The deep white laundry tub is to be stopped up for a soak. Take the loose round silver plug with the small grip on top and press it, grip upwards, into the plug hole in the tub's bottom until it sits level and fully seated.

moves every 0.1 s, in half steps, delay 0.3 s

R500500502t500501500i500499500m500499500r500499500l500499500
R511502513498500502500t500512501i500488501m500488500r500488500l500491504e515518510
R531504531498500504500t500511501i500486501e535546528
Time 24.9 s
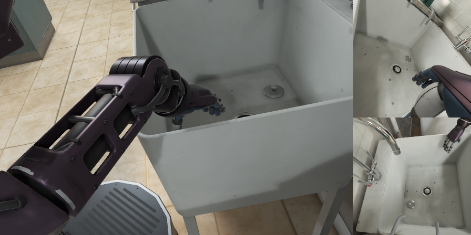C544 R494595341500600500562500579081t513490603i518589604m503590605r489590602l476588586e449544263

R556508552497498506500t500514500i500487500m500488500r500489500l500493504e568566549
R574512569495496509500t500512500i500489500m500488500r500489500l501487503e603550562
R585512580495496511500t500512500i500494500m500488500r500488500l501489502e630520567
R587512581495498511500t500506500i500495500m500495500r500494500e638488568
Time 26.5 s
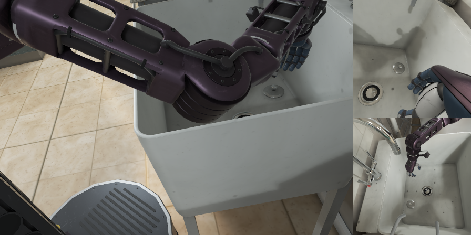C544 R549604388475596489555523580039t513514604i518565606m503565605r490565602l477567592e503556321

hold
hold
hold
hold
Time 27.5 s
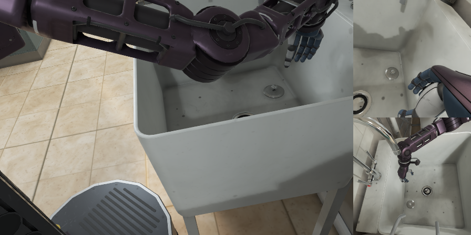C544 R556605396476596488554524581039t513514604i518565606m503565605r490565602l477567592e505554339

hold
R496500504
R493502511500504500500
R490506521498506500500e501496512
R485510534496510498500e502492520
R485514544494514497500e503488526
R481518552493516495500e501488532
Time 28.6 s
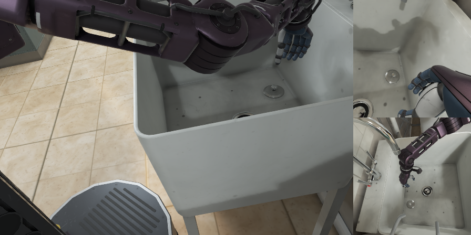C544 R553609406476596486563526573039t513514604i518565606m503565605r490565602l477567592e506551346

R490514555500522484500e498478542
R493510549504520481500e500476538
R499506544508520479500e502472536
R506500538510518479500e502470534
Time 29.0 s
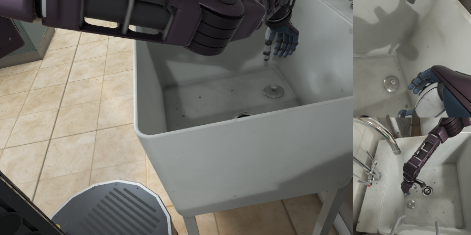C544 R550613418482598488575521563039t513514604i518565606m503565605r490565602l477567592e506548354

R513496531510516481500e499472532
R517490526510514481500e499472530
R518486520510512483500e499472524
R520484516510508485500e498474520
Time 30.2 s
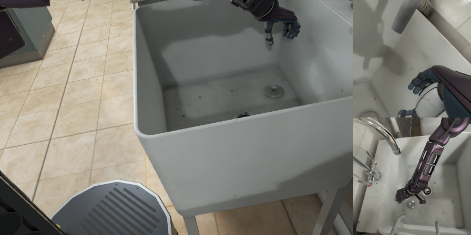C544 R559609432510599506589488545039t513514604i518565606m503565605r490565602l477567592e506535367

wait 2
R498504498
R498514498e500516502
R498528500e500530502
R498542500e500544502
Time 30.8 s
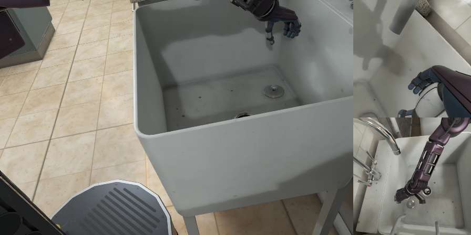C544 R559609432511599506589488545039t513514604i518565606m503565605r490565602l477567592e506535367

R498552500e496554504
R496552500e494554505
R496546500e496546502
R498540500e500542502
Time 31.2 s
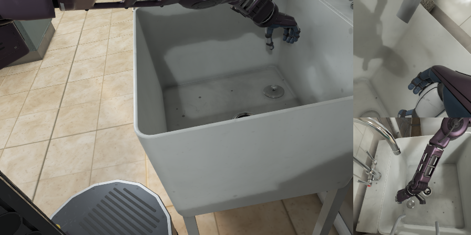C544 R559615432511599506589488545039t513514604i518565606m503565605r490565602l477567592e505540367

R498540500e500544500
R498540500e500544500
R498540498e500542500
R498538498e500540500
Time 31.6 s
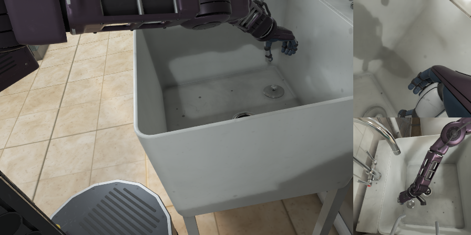C544 R559625432511599506589488545039t513514604i518565606m503565605r490565602l477567592e505549368

R498536500e500538500
R498534500e502540500
R498536500e502540498
R498540498e500544500
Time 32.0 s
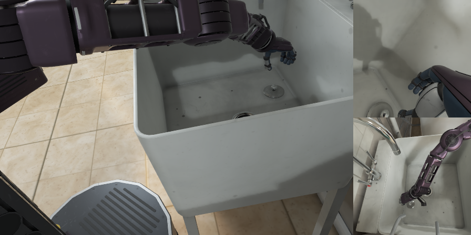C544 R559633432510599506589488545039t513514604i518565606m503565605r490565602l477567592e505558368

R498538500e500540500
R498536500e502538500
R498526500e508532495
R498514498
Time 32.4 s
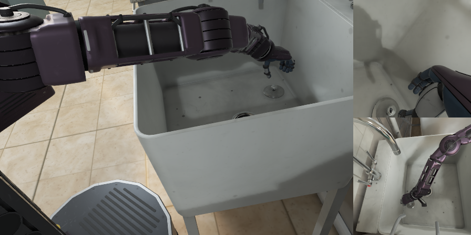C544 R559641432511599506589488545039t513514604i518565606m503565605r490565602l477567592e505566368

hold
hold
hold
hold
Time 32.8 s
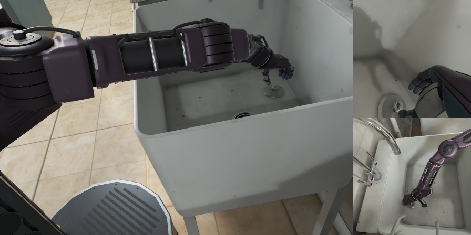C544 R559646432510599506589488545039t513514604i518565606m503565605r490565602l477567592e506572367

hold
R500514500t500504500i500494499m500495500r500495500l500496500
R500528502
R498534502t500504500i500494499m500495500r500494500l500496500
R498528500t500504500i500496500m500495500r500494500l500496500
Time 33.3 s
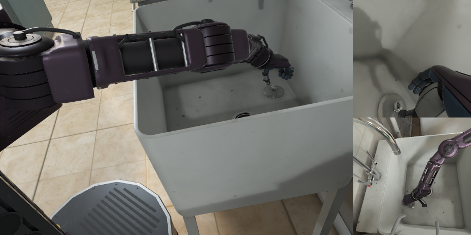C544 R559646432511599506589488545039t513514604i518565606m503565605r490565602l477567592e506572367

R498520500i500497500m500495500r500494500l500496500
R498514500t500503500i500497500m500495500r500494500l500496500
Rt500503500i500496500m500495500r500494500l500495500
Rt500503500m500495500r500494500l500495500
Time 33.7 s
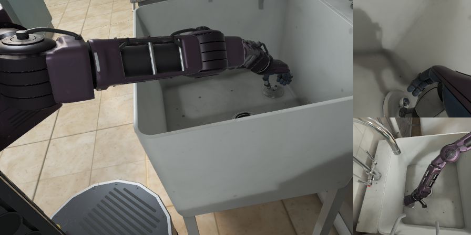C544 R559652432510599506589488545028t513518604i518558605m503559605r490559602l477562592e502577370

Rt500504500i500496500m500495500r500494500l500495500
Rt500504500i500496500m500495500r500494500l500495500
Rt500499500i500496500m500499500r500494500l500494500
Ri500496500m500500499r500495500l500494500
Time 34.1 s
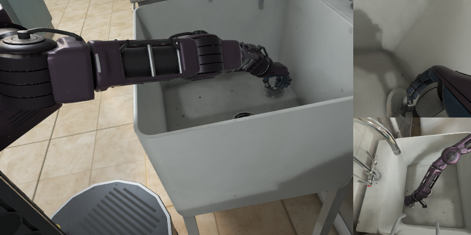C544 R559654432510599506589488545019t513522604i518554605m503553605r490551603l477556592e501579371

Rt500506499i500499500m500497499r500500499
Rt501514497i500497499m500496499
Rt501515496i500496498m500495498r500502500
Rt501514496i500494498m500494498r500500501l500499500
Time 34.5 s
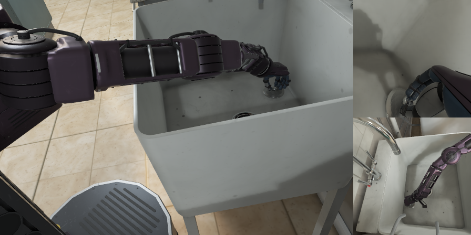C544 R559654432511599506589488545017t513521604i518551605m503551606r489544603l477549592e501579371

Ri499493498r500499500
Rt500512497m501493498l500499500
Rm501493497
R500498498
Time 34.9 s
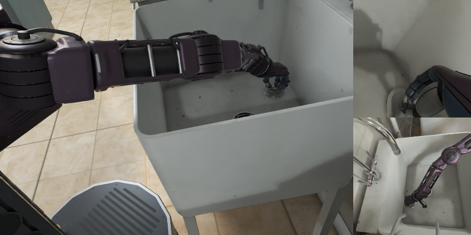C544 R559654432511599506589488545013t514525604i518551605m503551606r489545602l477547592e501579371

hold
hold
hold
R493486495500504498500
R487474489500508500500
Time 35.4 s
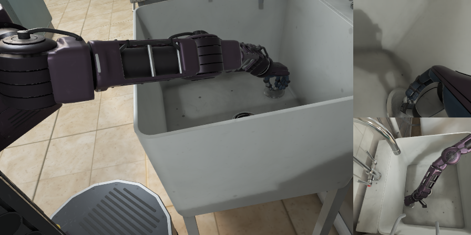C544 R559654432511599506589488545013t513525604i517550605m503551606r490544602l476546592e501579371

R473462473500516500500
R457458454500522500500t500513496
R439464436500528500500e541450433
R428476425500530500500t500515495i500493497m501492497e531464436
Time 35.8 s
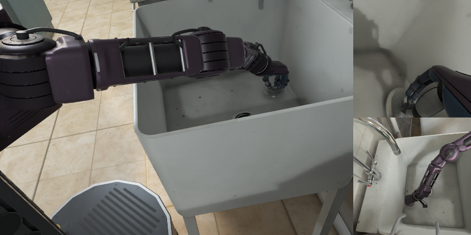C544 R558651431511599505590488541013t513524604i517550605m503551606r490544602l476546592e503576369

R421494418500532500500t500517495i500492497e522480441
R421506418500530502500e515496448
R428518425498526502500t500517494m500491496e506510465
R439526434498522502500e501516476
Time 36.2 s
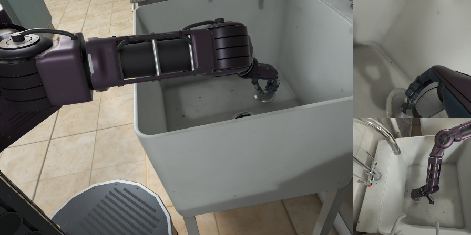C544 R546645418512599503596487524013t513525604i518550605m503551606r490544602l477546592e511567356

R455528450498514500500
R468526467
R482516484t499511497i499495498m501492496
hold
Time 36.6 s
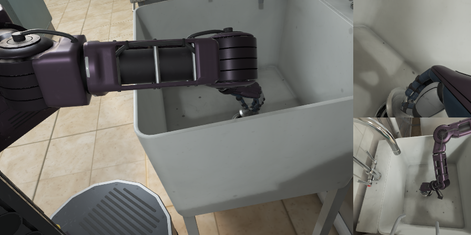C544 R534649404512599502599487508012t513526604i518550605m503551606r490544602l477546592e513567348

hold
hold
R498500500
R498504500
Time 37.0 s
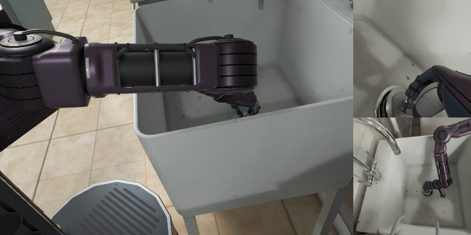C544 R531652401512599501599487506013t513525604i518550605m503551606r490544602l477546592e513570346

R496508500
R496510500
R498508500
R500506500
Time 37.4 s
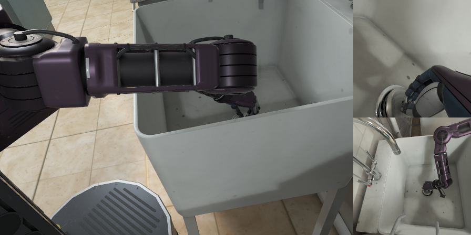C544 R531653401512599501599488506013t513524604i518550605m503550606r490544602l477546592e513570347

R498506500
R498506500
Rt500514496m501492497
Rt500516495i500494498m501491496
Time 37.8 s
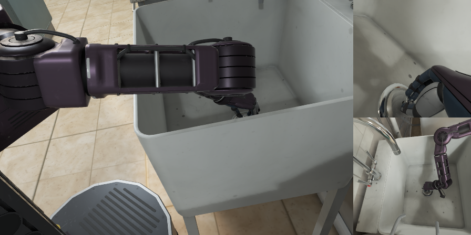C544 R530654401512599501599488507013t513524604i518550605m503550606r490544602l477546592e512571347

Rt500518494i500493498
hold
Rm500490496
Rt500513496i499495498m500492497
R498502500t500504499i500498499m500497499
R498500500t500499500i500501500m501501500r500501500l500501500
R498496500t500497500i500503500m501503500r500504500l500504500
R500488500t500495500i500505500m501505500r500506500l500505500
R500474500t500483500i500518500m500515499r500519500l500518501
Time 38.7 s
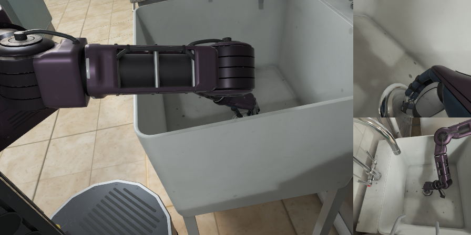C544 R530654401512599501599488506013t513525604i518549605m503551606r490544602l477546592e512571347

R498456500i500518500r500523500l500522500
R498432500500490500500t500490500m499513499r500518500l501516500e513456472
R498410498500480500500i499505500r500509500l501510499e516440458
R498398498500470500500m500503500e514436444
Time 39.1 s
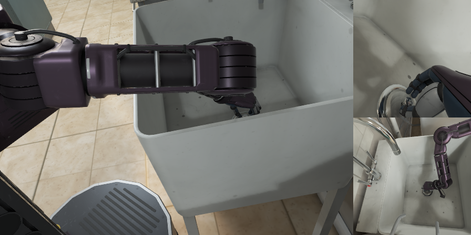C544 R530652401512599501599488507027t513518604i519557605m504558606r489552602l476554593e513570346

R498398498500468500500l500502499e510440439
R500414500500472500500r500501500
R498432500500478500500
R498460500
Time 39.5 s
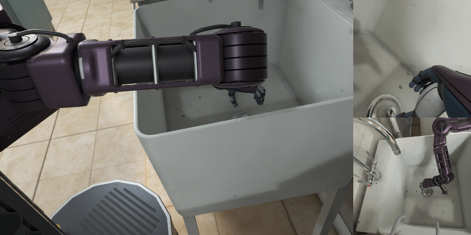C544 R530637401512599503598488518050t513508604i518570605m503571605r489570602l477573592e515560339

R498482500500494500500
hold
hold
hold
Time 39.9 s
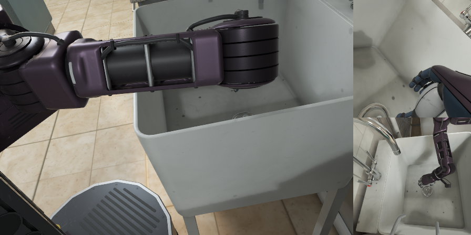C544 R530623401512599504594487533050t513508604i518570605m504571605r489571602l477573592e516553331

hold
hold
R500502502
hold
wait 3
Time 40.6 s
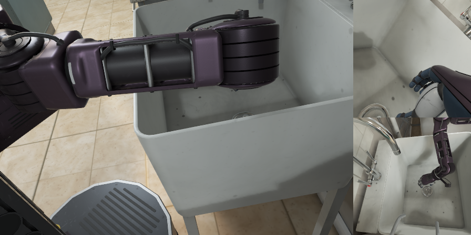C544 R530623401512599504593488533050t513508604i518570605m504571605r489571602l477573591e516553330

hold
hold
hold
R498498500
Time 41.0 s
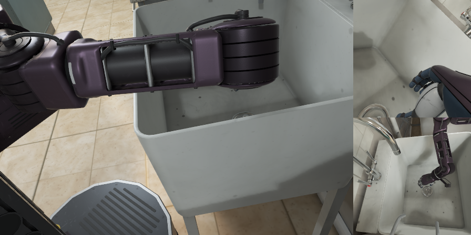C544 R531623401512599504593488533050t513508604i518570605m504571605r489571602l477573591e516553331

hold
hold
hold
hold
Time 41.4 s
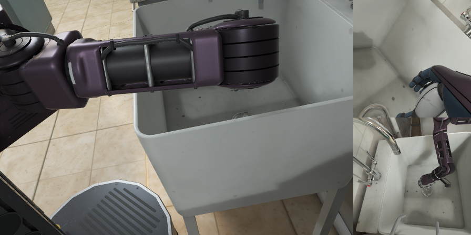C544 R531623401512599504593488533050t513508604i518570605m504571605r489571602l477573591e516553331

done
